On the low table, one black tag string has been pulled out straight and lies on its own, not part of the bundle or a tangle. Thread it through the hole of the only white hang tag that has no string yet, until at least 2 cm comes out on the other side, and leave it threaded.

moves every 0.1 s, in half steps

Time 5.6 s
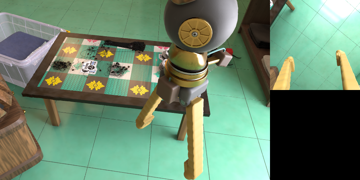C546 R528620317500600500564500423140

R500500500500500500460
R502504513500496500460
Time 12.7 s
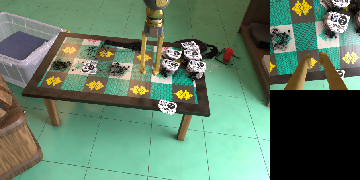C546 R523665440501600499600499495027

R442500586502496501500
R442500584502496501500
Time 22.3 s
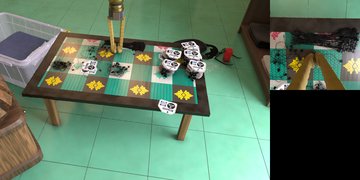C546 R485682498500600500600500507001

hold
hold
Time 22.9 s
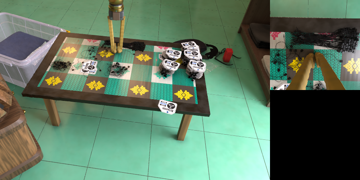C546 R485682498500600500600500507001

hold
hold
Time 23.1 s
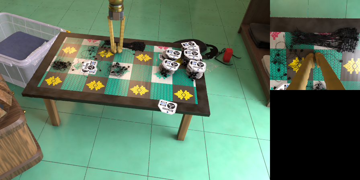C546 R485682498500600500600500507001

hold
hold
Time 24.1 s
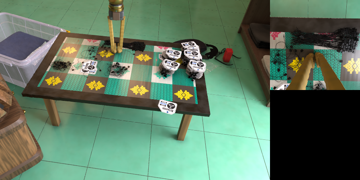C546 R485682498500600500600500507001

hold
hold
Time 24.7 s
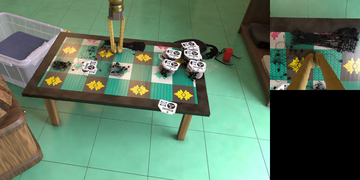C546 R485682498500600500600500507001

hold
hold
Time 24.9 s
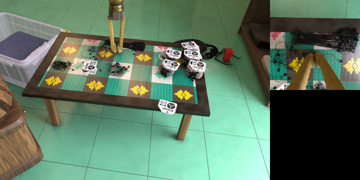C546 R485682498500600500600500507001

hold
hold
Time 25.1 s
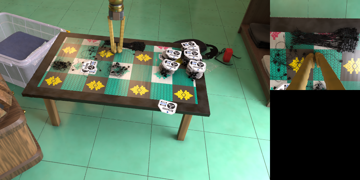C546 R485682498500600500600500507001

R500496500
R498492499
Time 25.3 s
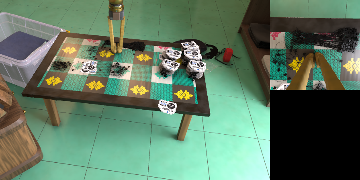C546 R485682498500600500600500507001

R498484499
R498470499
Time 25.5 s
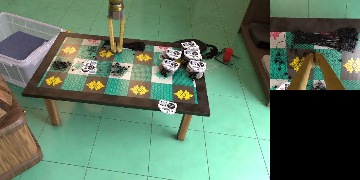C546 R485680498500600500600500507001

R500458500
R500454500
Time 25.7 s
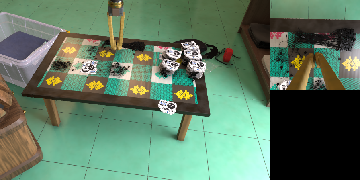C546 R485676498500600500600500507001

R502448501
R500446500
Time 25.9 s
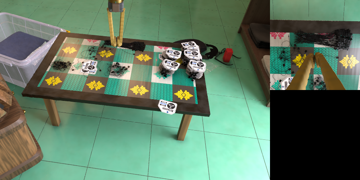C546 R485672498500600500600500507001

R500446500
R500450500
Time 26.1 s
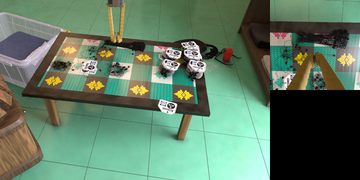C546 R485665498500600500600500507001

R500454500
R500464500
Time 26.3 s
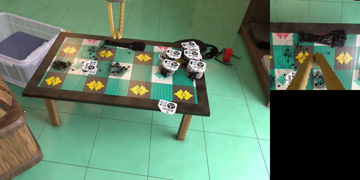C546 R485660498500600500600500507001

R500478500
hold
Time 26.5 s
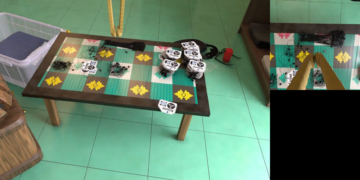C546 R485657498500600500600500507001

hold
hold
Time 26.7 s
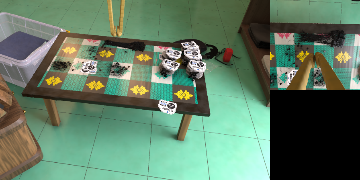C546 R485657498500600500600500507001

hold
hold
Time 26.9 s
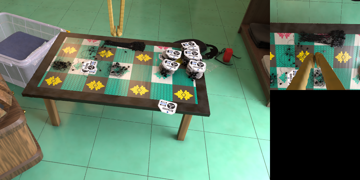C546 R485657498500600500600500507001

hold
hold
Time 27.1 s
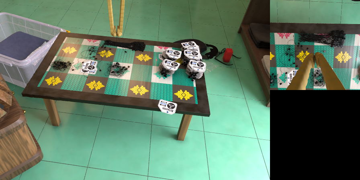C546 R485657498500600500600500507001

hold
hold
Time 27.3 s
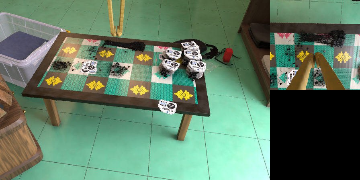C546 R485657498500600500600500507001

hold
hold
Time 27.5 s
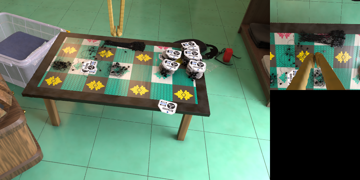C546 R485657498500600500600500507001

hold
hold
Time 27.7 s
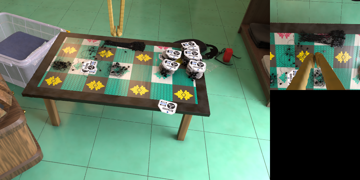C546 R485657498500600500600500507001

hold
hold
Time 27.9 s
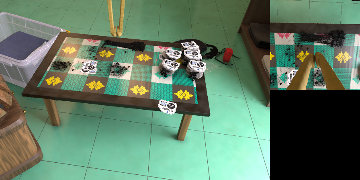C546 R485657498500600500600500507001

hold
hold
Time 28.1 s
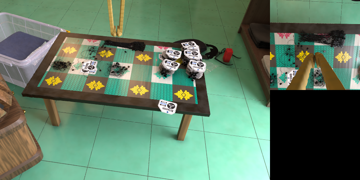C546 R485657498500600500600500507001

hold
hold
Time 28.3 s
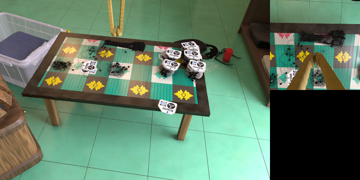C546 R485657498500600500600500507001

hold
hold
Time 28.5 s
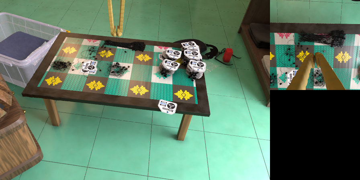C546 R485657498500600500600500507001

hold
hold
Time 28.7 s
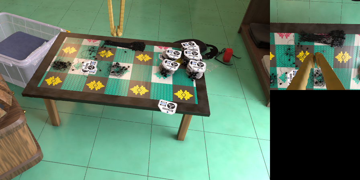C546 R485657498500600500600500507001

hold
hold
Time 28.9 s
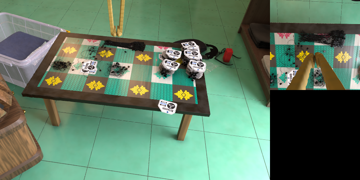C546 R485657498500600500600500507001

hold
hold
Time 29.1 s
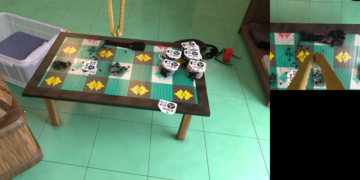C546 R485657498500600500600500507001

hold
hold
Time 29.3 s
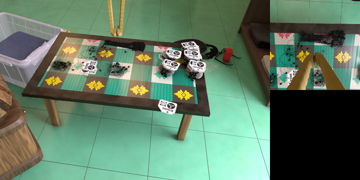C546 R485657498500600500600500507001

hold
hold
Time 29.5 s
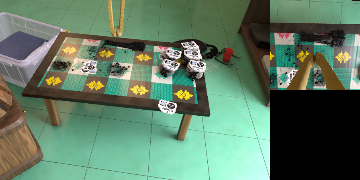C546 R485657498500600500600500507001

hold
R500496500
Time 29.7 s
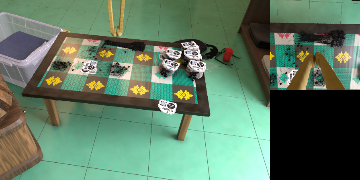C546 R485657498500600500600500507001

R501480498
R501464496
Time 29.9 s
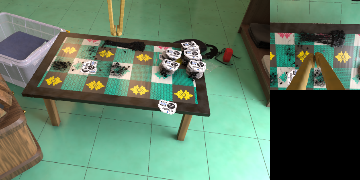C546 R485656498500600500600500507001

R503450491
R508444484
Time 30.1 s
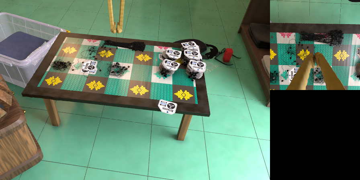C546 R485650497500600500600500507001

R513448467502500501500
R519454449504502501500
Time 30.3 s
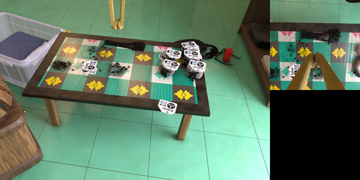C546 R486645493500600501600500507001

R524468434506502502500
R529482425508502501500
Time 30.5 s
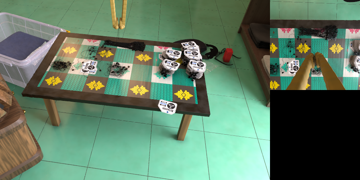C546 R488641489500600503600500506001

R531496422508504501500
R532500422509504499500
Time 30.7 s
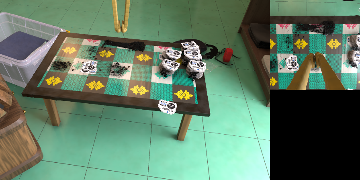C546 R492640478500600507600500504001

R531500420509504499500
R531500420509504499500
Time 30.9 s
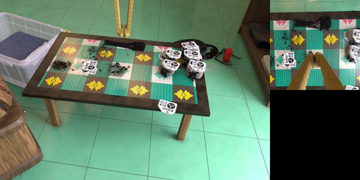C546 R495640472500599510600499503001

R533500420508504501500
R531502420508502501500
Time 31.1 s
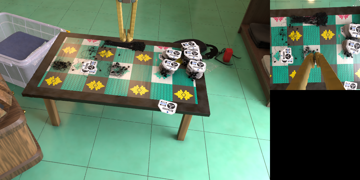C546 R499640461500599515600499501001

R531504420509502499500
R531504422509504499500
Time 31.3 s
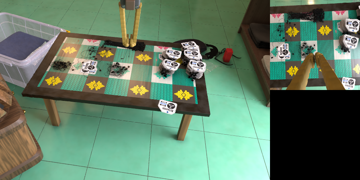C546 R503641452501598518600499501001

R534510423509504499500
R537516426509504499500
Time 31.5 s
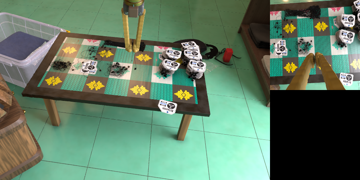C546 R506642443501598522600499499001

R541524429508504501500
R545530435508504501500
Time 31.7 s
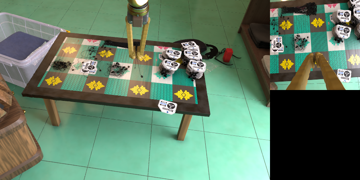C546 R509643437501597525600499498001

R547538442509504499500
R548542444509504499500
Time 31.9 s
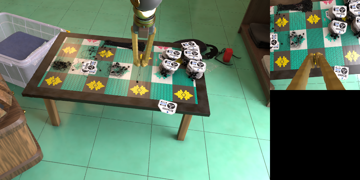C546 R516648429501596529600500496001

R552538446509504499500
R555534443509504497500
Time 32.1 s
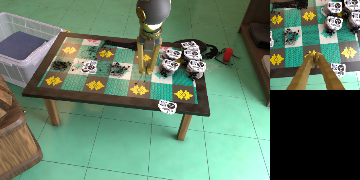C546 R521653423501595532600500495001

R558526441509504497500
R558520441511504499500
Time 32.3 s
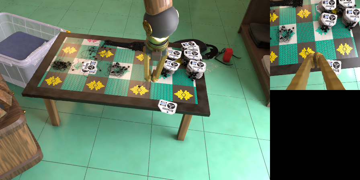C546 R527656416502593536600500494001

R554514446509504499500
R549508449509504499500
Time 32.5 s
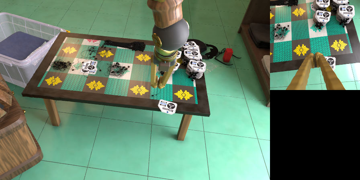C546 R533658410502592540600501492001

R542504455507504498500
R536504461505502497500
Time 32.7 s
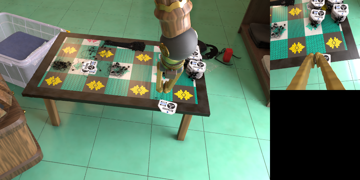C546 R538658405503591542600501491001

R532504468
R525502475
